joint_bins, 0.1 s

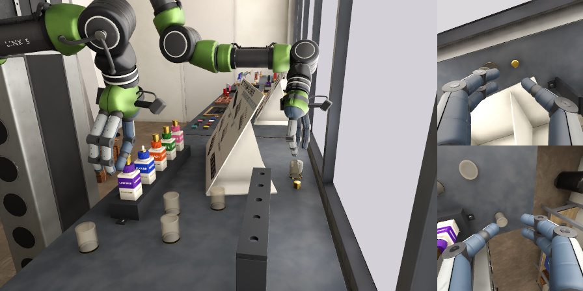R joints -9 -37 133 23 -98 105, 201 -199 182, -12 -30 -95, 1 -95 30, 33, tips 0 -26 145, 12 25 147, -12 25 146. L joints -4 15 74 36 -96 73, 550 130 117, 8 3 -100, -36 -93 -6, 34, tips 0 26 145, 12 -24 146, -12 -25 147. Torso joints 777. Base. Camera 484 -653 377, -18 93 -32, 98 18 -2

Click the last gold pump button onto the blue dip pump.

128 128 128 128 128 128 69 128 128 128 128 128 128 128 128 128 127 135 110 126 133 120 69 128 128 128 128 128 128 128 128 128 128 128 128 128
